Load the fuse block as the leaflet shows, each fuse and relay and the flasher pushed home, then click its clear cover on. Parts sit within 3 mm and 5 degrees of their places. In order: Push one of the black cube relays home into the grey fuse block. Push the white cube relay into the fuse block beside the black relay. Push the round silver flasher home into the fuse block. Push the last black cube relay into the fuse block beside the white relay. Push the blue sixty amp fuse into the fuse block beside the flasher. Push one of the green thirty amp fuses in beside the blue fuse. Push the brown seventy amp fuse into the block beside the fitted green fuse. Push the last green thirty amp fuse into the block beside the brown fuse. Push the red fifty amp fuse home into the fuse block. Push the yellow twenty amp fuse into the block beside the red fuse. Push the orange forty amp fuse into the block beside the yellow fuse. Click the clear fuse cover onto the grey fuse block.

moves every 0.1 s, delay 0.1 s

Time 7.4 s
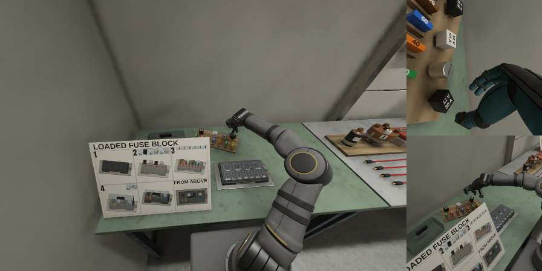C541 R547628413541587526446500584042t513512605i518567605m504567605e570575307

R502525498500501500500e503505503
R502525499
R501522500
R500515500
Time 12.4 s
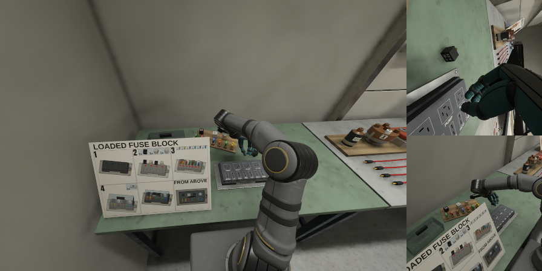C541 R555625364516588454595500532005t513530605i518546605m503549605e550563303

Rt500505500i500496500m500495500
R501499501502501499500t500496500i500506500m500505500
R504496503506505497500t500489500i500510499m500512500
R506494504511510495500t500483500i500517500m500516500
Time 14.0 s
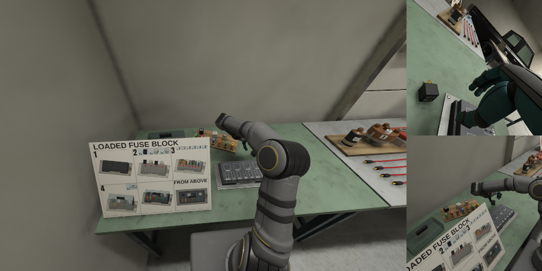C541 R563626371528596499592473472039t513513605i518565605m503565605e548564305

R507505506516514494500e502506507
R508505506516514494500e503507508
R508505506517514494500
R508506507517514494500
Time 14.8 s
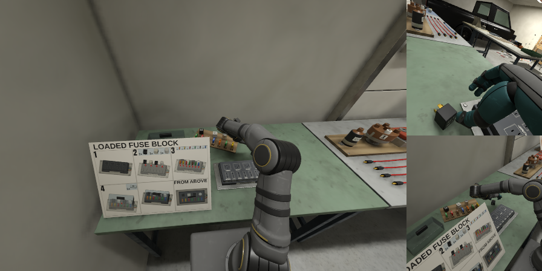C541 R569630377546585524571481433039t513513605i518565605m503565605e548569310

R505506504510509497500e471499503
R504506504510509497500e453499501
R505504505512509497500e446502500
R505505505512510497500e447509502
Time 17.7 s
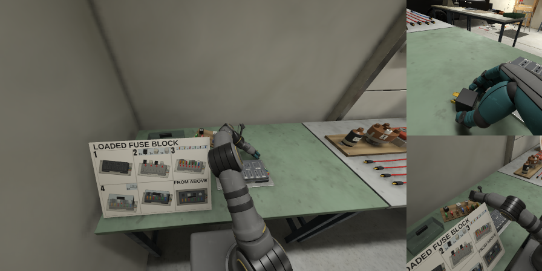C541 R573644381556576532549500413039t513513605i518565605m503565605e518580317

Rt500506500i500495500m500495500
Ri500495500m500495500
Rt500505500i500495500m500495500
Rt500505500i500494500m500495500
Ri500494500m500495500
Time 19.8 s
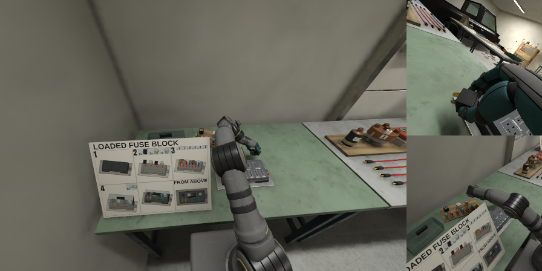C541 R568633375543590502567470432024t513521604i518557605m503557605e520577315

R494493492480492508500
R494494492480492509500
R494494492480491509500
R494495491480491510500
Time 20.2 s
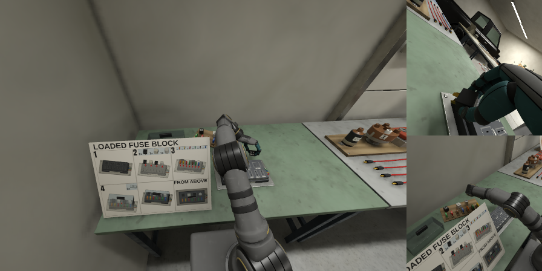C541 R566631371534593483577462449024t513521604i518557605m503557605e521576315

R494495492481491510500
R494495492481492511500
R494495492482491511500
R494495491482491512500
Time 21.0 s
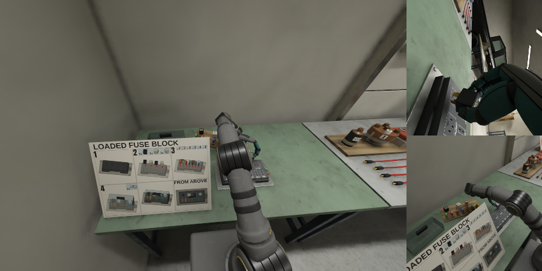C541 R560628364517583447595471485024t513521604i518557605m503557605e523575315

R494498491483491514500
R493499491484491515500
R494500491484491515500
R495504492486492513500
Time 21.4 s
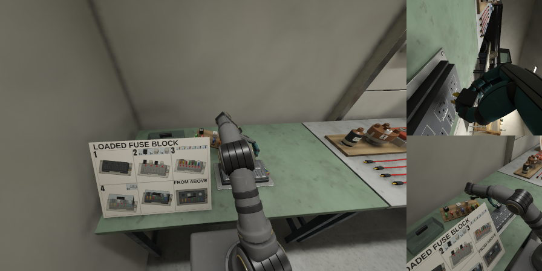C541 R557627360510573432599487500024t513521604i518557605m503557605e524574314

R496508494489494511500
R497507496493496507500
hold
hold
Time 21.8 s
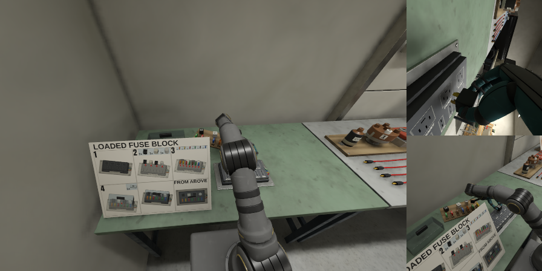C541 R555629358507564424600499508024t513521604i518557605m503557605e525574314

hold
R501504501501500501500
R501507501
R501508501
R501506500
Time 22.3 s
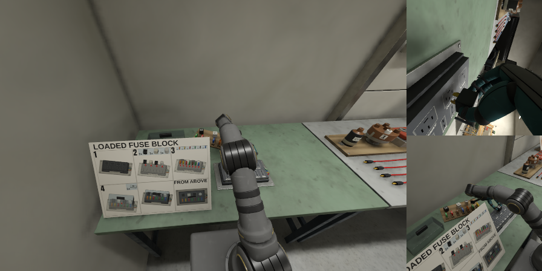C541 R555630358506565424600500508024t513521604i518557605m503557605e526574315

R501505500
R501505500
hold
hold
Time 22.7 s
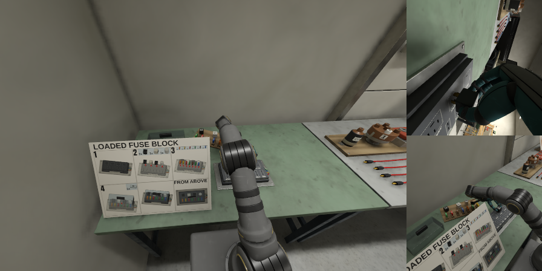C541 R556632358506565424600500508024t513521604i518557605m503557605e525574315

hold
R500502499501500499500t501515496i500490497
R500503499502500499500t502526491i499483494m501492497
R500505499t504535484i499477491m501488496
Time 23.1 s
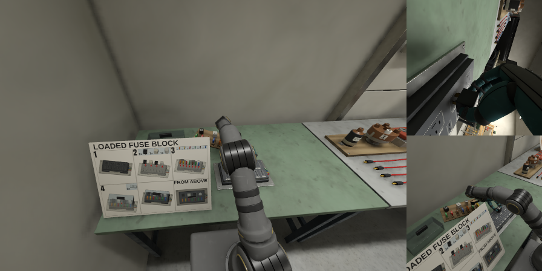C541 R556633358506565425600500508023t512521604i518557605m503557605e525574315

R500506499t505535484
R500508499i499477491
R500510499m500487495
R500511499t507534484
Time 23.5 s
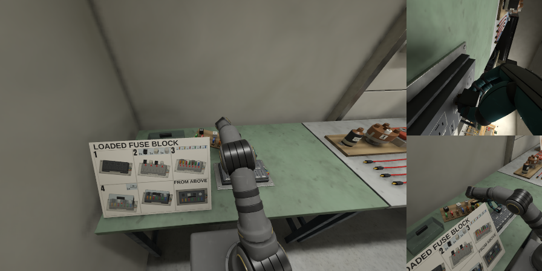C541 R556634358507566425600499508022t510523604i516557605m504558605e525574315

R500512499
hold
hold
R501501498
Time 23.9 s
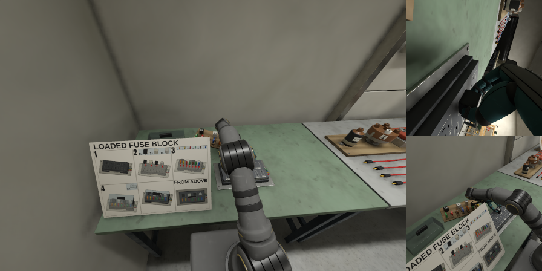C541 R556636358507566425600499508022t509523604i514557605m503557605e525575316

R501496498
R501495498
hold
R501497499
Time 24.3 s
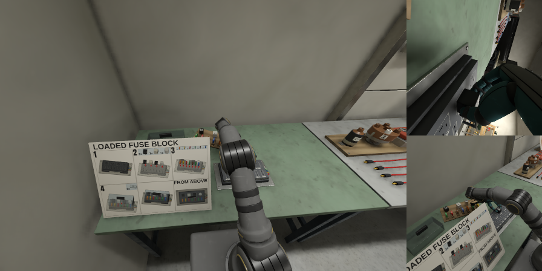C541 R555635358507566425600500508022t511522604i514556605m503557605e525575315

hold
Rt504535484
Rt503528489i502482494m500491497
R501498499t501510498i501494499m500497499
R502499499t500499500i499500500m500501500
Rt500499500i499501500m500501500
Rt500499500i499502500m500502500
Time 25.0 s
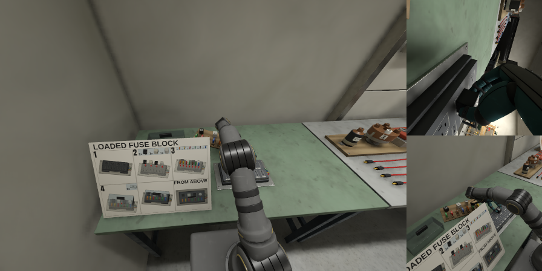C541 R556635358507566425600500508024t512521605i515557605m503558605e525574315

Rt500499500i499503500m500503500
Rt500495500i500505500m500505500
Ri501503500m500503500
Ri502502500
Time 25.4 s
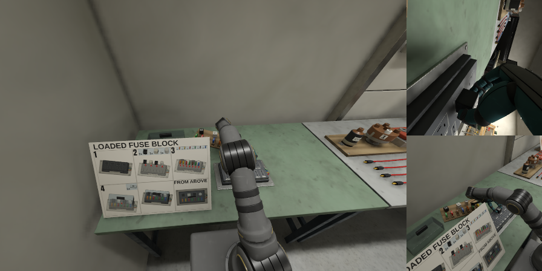C541 R556635358507566425600499508032t512517605i514561605m503562605e525574315

R500498500t501500500i503501500
R501491501500498500500
R503483503500496500500
R507481508501489500500
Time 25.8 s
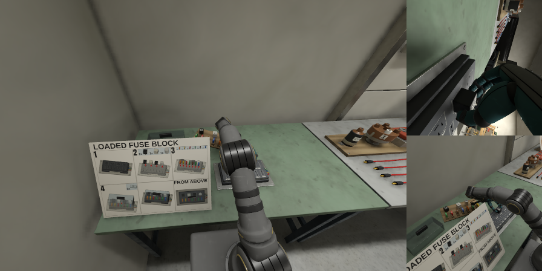C541 R556633358508566425600499510035t513515605i517563605m503562605e525574315

R510484513501483500500
R511489516502479500500
R511492518502478500500
R510494520502477500500
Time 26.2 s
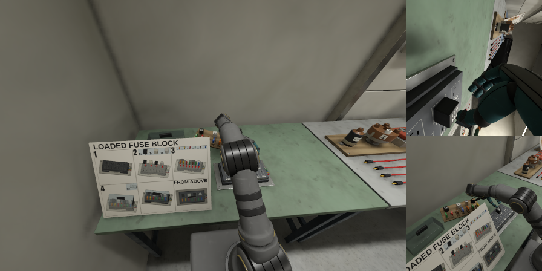C541 R560628362522567430596499529035t513515605i518563605m503562605e525571312

R509496521501477500500
R508496522502477501500
R506497522502477501500
R505497523502477501500
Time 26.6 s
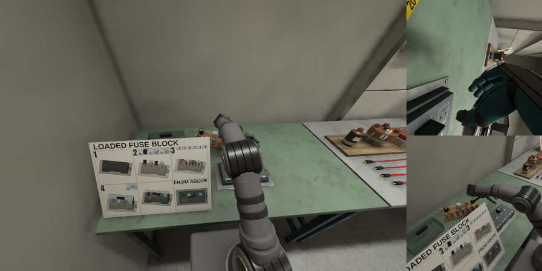C541 R563626370540569440584499555035t513516605i518563605m503562605e525568309

R504497524501477501500
R503497524501477502500
R502498524502477502500
R500498524502477502500
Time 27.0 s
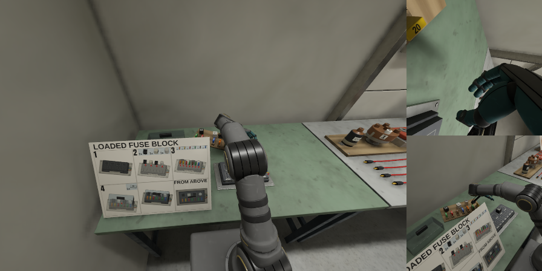C541 R565625379555570454565500576035t513516605i518563605m503562605e526565306

R499498523502477501500
R498498523501477501500
R498499522501477502500
R497499521501477502500
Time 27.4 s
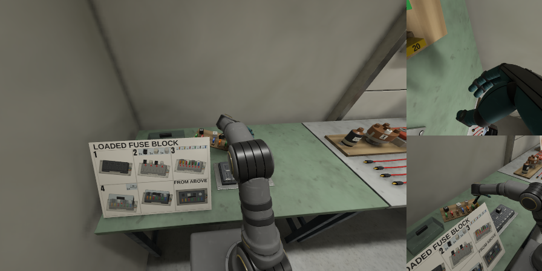C541 R565625389564572473540499591035t513516605i518563605m503562605e528563303

R496499520501478502500
R494499518501478502500
R493499517500477502500
R492499516500477502500
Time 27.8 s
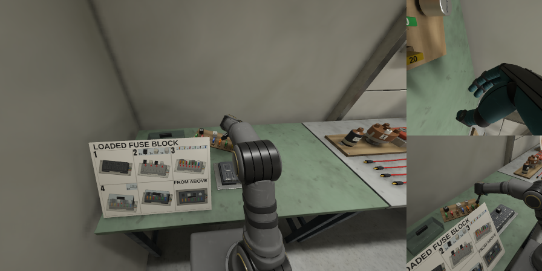C541 R563625396567574491514499599035t513516605i518563605m503562605e530561301

R492499515500477502500
R491500513500477502500
R490500511500477502500
R489499510500477503500
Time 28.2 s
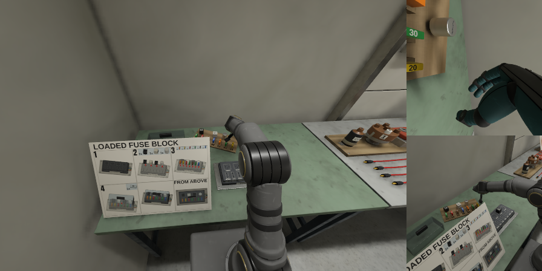C541 R560625402566575510485500599035t513516605i518563605m503562605e533559299

R487501509499477503500
R486501507499477502500
R485501506499478502500
R484501506500478502500
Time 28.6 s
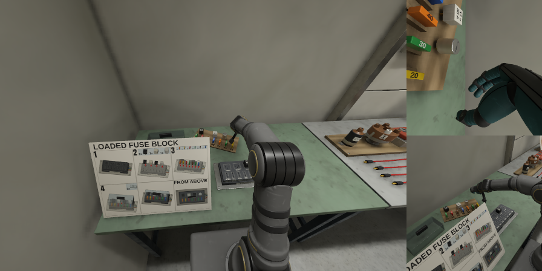C541 R554625406558577527457500590035t513516605i518563605m503562605e538558297

R484501505499477502500
R482501505499477502500
R481500505499477502500
R479501505499477502500
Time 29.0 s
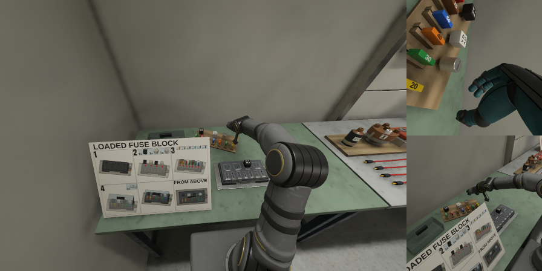C541 R548626408547578541434500575035t513516605i518563605m503562605e549559297

R479502505499477501500
R477502505499477501500
R476502506498477501500
R475502507498477502500
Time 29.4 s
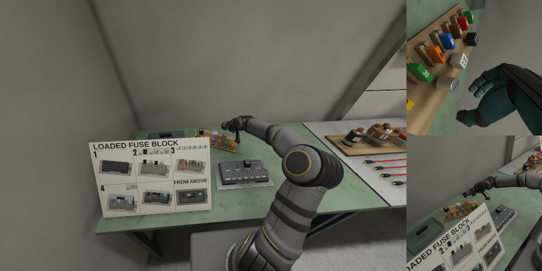C541 R539626410533579551416500554035t513516605i518563605m503562605e562565300

R474503508498477501500
R472505509499477501500
R470507510498477501500
R472510510498479501500
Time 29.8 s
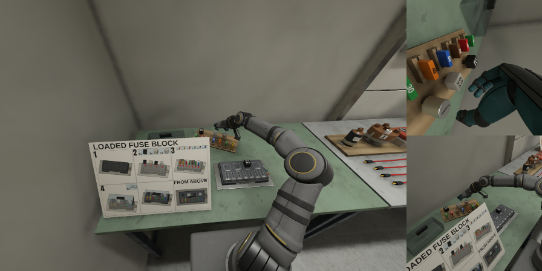C541 R529628413517581556404500528035t513516605i518563605m503562605e570575307

R476511509499482500500
R484509506500489500500
R492505503500495500500
hold
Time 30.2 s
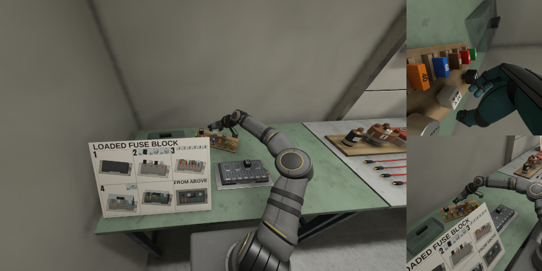C541 R521631416505582557400500509035t513516605i518563605m503562605e569585315

hold
R501499500
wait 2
R500507500500499500500t500498500i500502500m500503500
R500515500500498500500
R501521500
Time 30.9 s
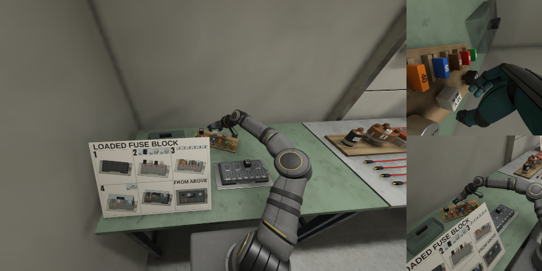C541 R520632416505582557400500508035t513515605i518563605m503563605e569586316

R501521500e506512503
R501514500
R500507500
hold
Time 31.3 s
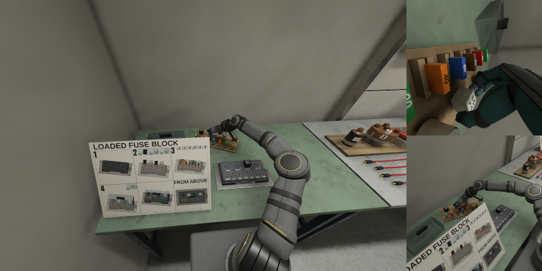C541 R520639416504582557400500506039t513514605i518565605m503565605e571590317

hold
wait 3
R499499500
hold
hold
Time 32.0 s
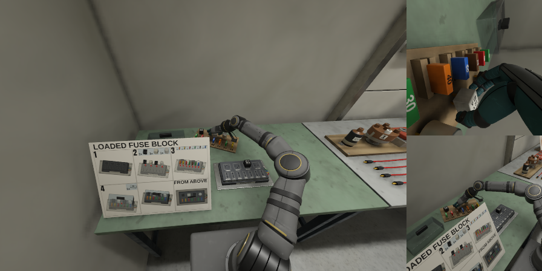C541 R520639416504582557400500506039t513514605i518565605m503565605e571590317

hold
Rt500504500i500497500m500497500
Rt500506500i500495500m500495500
Rt500506500i500495500
Rt500505500i500495500m500495500
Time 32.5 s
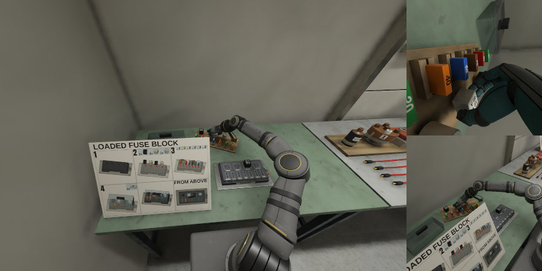C541 R520639416504582557400500506031t513518605i518561605m503562605e571590317

Rt500505500i500495500m500495500
Rt500505500i500495500m500495500
Rt500501500i500499500m500500499
Rt500506498i500497499m500500499
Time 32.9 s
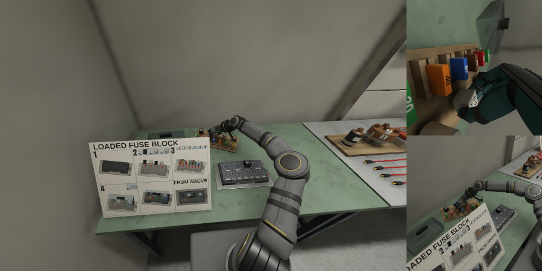C541 R520639416504582557400500506025t513520605i518558606m503558605e571590317

Rt501510497i500495498m500498499
Rt501512497i500493498m500497499
R500498499m500496499
R501490498
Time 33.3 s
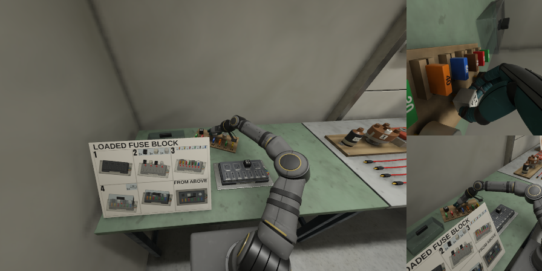C541 R520639416504582557400500506024t513522604i518558605m503559605e571590317

R503481494
R507474484500499500500
R511471472500498500500
R515473458500497500500
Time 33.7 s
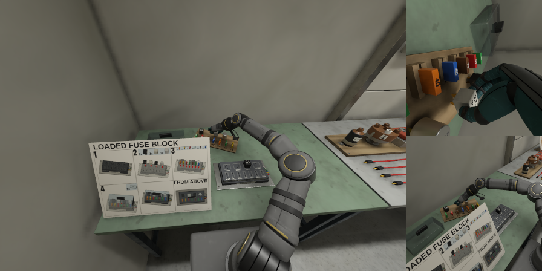C541 R522633412503582557400500506024t513522604i518558605m503558605e572587314

R519477449500496500500
R522483443499496500500
R523487441499496500500
R523491440499496500500
